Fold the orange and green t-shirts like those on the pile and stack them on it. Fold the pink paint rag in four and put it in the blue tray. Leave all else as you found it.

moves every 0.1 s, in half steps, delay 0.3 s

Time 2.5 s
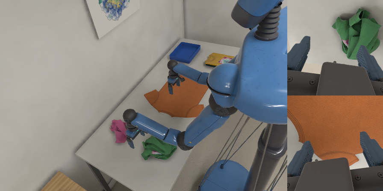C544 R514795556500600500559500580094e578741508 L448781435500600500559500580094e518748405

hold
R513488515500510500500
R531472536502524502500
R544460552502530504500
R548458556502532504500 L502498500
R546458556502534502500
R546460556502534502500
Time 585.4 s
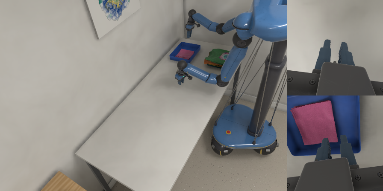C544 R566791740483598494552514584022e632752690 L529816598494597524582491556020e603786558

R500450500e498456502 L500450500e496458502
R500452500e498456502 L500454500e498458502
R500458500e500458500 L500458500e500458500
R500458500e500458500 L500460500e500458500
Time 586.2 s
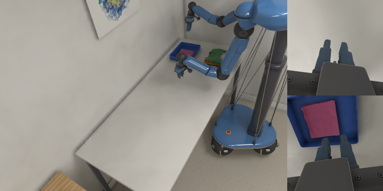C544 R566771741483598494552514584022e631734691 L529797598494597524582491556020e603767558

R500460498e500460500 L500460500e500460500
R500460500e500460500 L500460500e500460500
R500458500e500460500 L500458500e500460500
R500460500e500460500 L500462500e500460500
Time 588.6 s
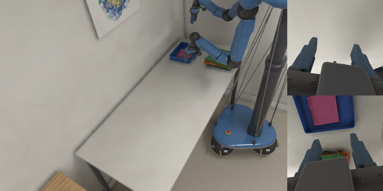C544 R578751731482598500553510584062e643724679 L554768610484597520596511525083e621744552

R536514475506502500500 L570490533495528514500
R534514473504502500500 L570490535493528514500
R532514472504500500500 L570492535493528514500
R532516474504500500500 L570492535495528514500
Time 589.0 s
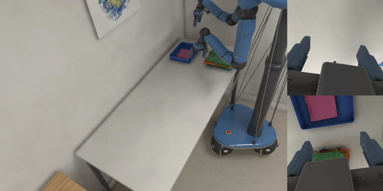C544 R585754725481598504553506585094e650731672 L569766617477595519597523504094e626744548

R532516474504500500500 L570492533495530512500
R534514473506500500500 L570490533493530512500
R534514473506500502500 L570490535493528514500
R534514475504502502500 L570490535495528514500
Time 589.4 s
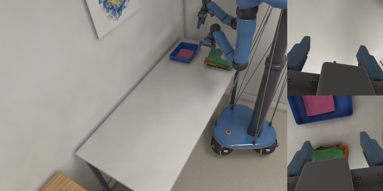C544 R593757719481598508554504584094e657736665 L585764625471593520592533481094e626744545

R534514475504502500500 L570490535495528514500
R530514474504500500500 L564492533493526512500
R519508483 L537496519495516508500
L512498507
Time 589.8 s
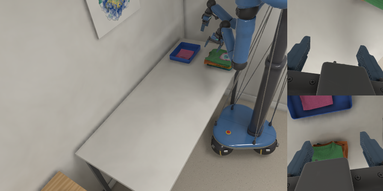C544 R601761713480597512554501584094e665740657 L600762633465591523582541460094e624744549

hold
hold
R498500500
hold
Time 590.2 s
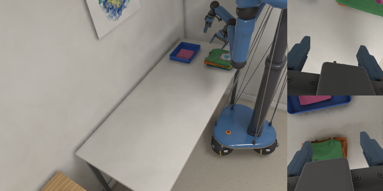C544 R604762711480597513554500584094e668741655 L608761636463590524575544451094e624744551

hold
hold
hold
hold
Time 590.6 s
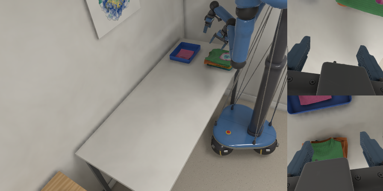C544 R604762711480597513554500584094e668741655 L607761636463590524575544451094e624744551

hold
hold
hold
hold
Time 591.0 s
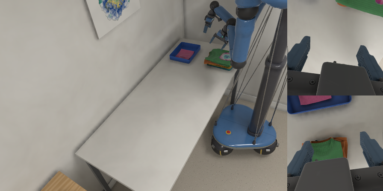C544 R604762711480597513554500584094e668741655 L607761636463590524575544451094e624744551

hold
hold
hold
hold
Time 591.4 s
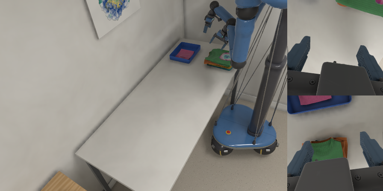C544 R604762711480597513554500584094e668741655 L607761636463590524575544451094e624744551

done
